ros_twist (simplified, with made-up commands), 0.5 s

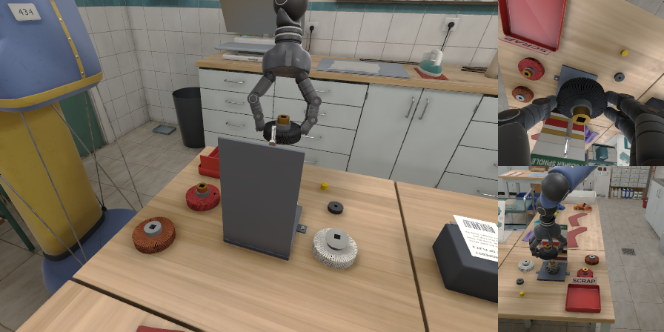R 907 -158 215, 5 -37 -93, 99 15 -1, 81, tips 0 -52 176, 15 51 178, -15 53 178. Camera 951 -726 460, -18 82 -54, 97 22 1

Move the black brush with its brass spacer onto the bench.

twist: {linear: {x: 0.006, y: 0.068, z: -0.225}, angular: {x: 0.00, y: 0.00, z: 0.00}}
gripper: {position: 0.066}
thumb: {thumb_x: 0.000, thumb_y: 0.000, thumb_z: 0.000}
index: {index_x: 0.000, index_y: 0.000, index_z: 0.000}
middle: {middle_x: 0.000, middle_y: 0.000, middle_z: 0.000}
